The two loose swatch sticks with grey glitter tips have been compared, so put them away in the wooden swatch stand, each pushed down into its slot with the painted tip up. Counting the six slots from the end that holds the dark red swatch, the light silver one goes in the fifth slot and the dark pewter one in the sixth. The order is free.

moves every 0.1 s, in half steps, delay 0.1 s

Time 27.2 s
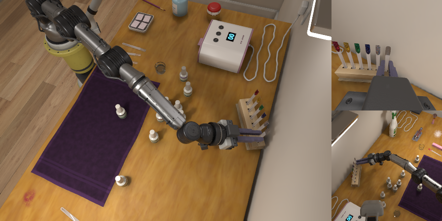C564 R563675310592539509509500400010e454630351

R500502500
hold
R500502500500500500510
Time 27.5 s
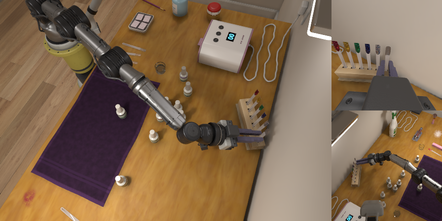C564 R563675310592539509509500400010e454630351

R500502500500500500508
R500498500
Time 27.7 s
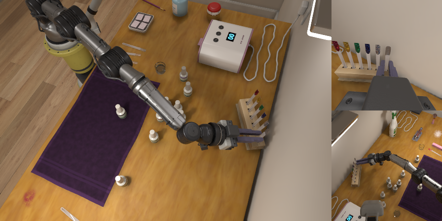C564 R563675310592539509509501400020e454630351

R496494499
R488492498
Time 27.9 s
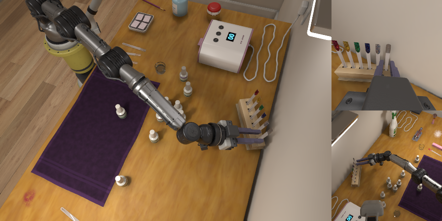C564 R563675310592539509509500400018e454629351

R472484496
R454474495500500500540
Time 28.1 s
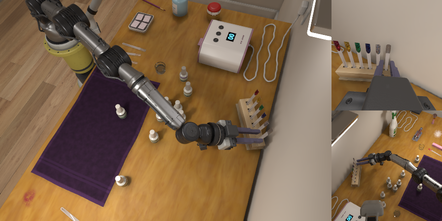C564 R561674310592539509509500400018e452625351

R440462492500500500540
R434454493502500500540
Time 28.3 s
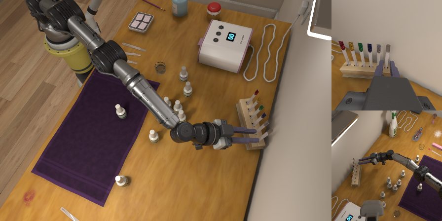C564 R556670309592538509509500400031e448617351

R438450494502500500540e464420497
R446452495500498500527
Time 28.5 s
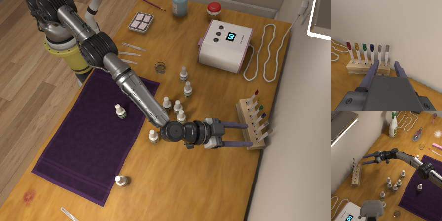C564 R548665308592538509509501400060e444608351

R460462496
R476476499
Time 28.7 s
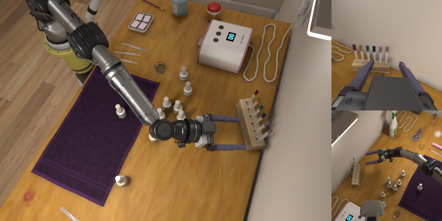C564 R543660307592538509509501400079e441603351

R486488499
hold
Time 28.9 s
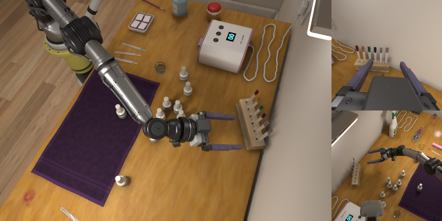C564 R541658308592538509510501400079e440601351

hold
hold
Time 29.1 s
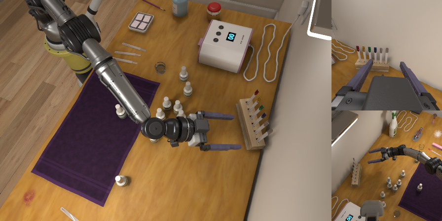C564 R540657307592538509510501400079e440601351

hold
hold
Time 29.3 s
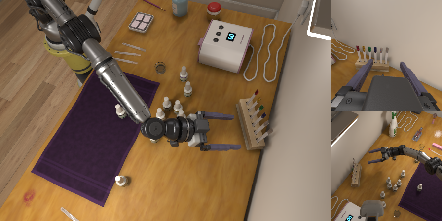C564 R540657307592538509510501400079e440601351

hold
hold
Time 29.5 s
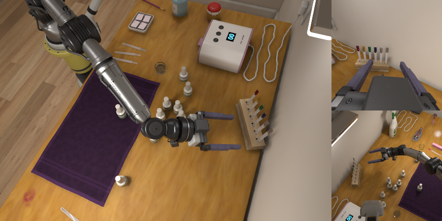C564 R540657307592538509510501400079e440601351

hold
hold
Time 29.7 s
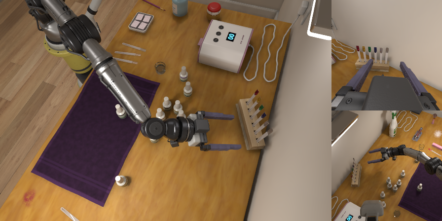C564 R540658307592538509510501400079e440601351

done
